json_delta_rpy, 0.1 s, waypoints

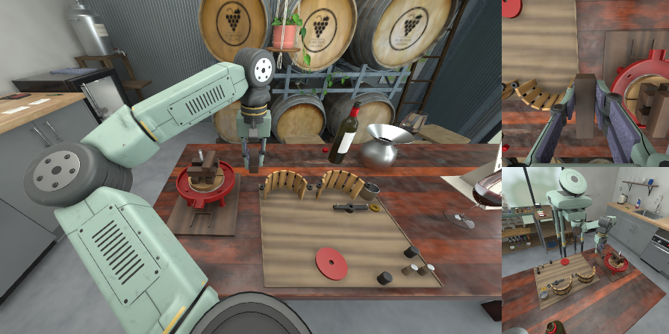R 643 -10 244, 0 -1 -100, 3 100 -1, 27. Base. Head 0 40. Camera 241 0 555, 77 0 -64, 0 -100 0

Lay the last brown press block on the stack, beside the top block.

{"arm": {"position": {"x": 24.2, "y": 104.0, "z": 32.3}, "rotation": {"roll": 0.6, "pitch": 0.1, "yaw": 1.5}, "grip": 0.14}, "base": {"forward": -0.1, "left": 0.3, "turn_left": 0.0}, "head": {"pan": -0.5, "tilt": -0.2}}
